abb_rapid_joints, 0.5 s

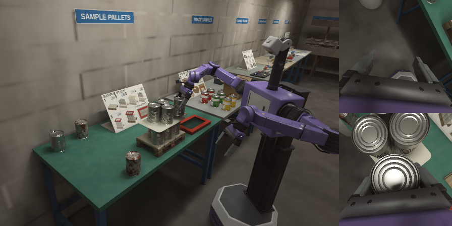R joints 126 60 63 112 -68 -82 -111, 557 -251 285, 46 4 -89, 9 -100 0, 89. L joints 116 72 73 128 -75 -88 -102, 493 252 252, 46 -4 -89, -8 -100 0, 94. Torso joints 724. Base. Camera 1041 1025 847, -29 -86 -42, -96 29 6
T_ROB_R: MoveAbsJ [126.4,60.3,63.2,111.9,-68.4,-81.6,-110.9], vmax, fine, tool0;
T_ROB_R: g_MoveTo 89.0;
T_ROB_L: MoveAbsJ [116.3,72.4,72.8,127.5,-74.6,-87.9,-101.7], vmax, fine, tool0;
T_ROB_L: g_MoveTo 94.0;
Set_torso [724.0];
Set_base [0.0,0.0,0.0];

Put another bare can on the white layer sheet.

T_ROB_R: MoveAbsJ [123.1,57.1,62.3,107.8,-70.8,-77.6,-112.2], vmax, fine, tool0;
T_ROB_R: g_MoveTo 78.9;
T_ROB_L: MoveAbsJ [116.4,72.7,72.8,127.8,-74.6,-88.0,-101.6], vmax, fine, tool0;
Set_base [0.1,0.0,0.0];
